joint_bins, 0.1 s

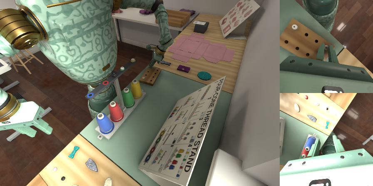R joints 138 105 -124 135 130 -123 123, 289 -418 242, 1 2 -100, -74 -67 -2, 42. L joints 62 66 -90 113 115 -86 -83, 286 279 47, -39 -23 -89, -50 87 0, 14. Torso joints 330. Base. Camera 668 -369 604, -41 52 -75, 83 56 -6

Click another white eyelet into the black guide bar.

128 128 128 128 128 128 128 98 135 132 130 137 136 120 137 0 128 128 128 128
